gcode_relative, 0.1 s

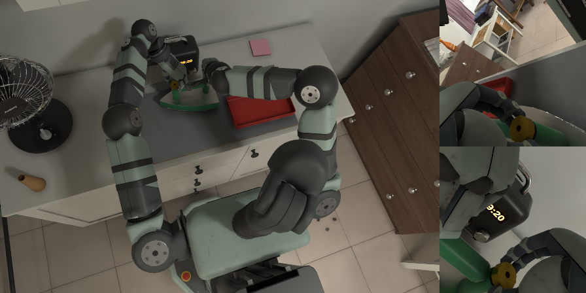R 546 -63 144, 0 -2 -100, 99 -15 1, 23, tips 13 21 104, 20 57 106, 5 56 105, -9 34 55. L 549 47 145, 0 0 -100, 70 71 0, 23, tips 13 -20 104, 20 -56 106, 5 -55 105, -8 -34 55. Base. Camera 42 139 1016, 28 -18 -94, -30 -95 10

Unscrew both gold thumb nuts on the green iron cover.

T1 G91 G1 X0.0 Y0.7 Z-1.2 A0.0 B0.0 C11.4 S7.1
T1 M100 (thumb) 0.0 -2.3 0.9
T2 G91 G1 X-0.1 Y-0.3 Z0.1 A0.0 B0.0 C11.4 S6.0
T2 M100 (index) -0.9 1.4 -1.1
T2 M100 (middle) 0.0 1.0 -1.1
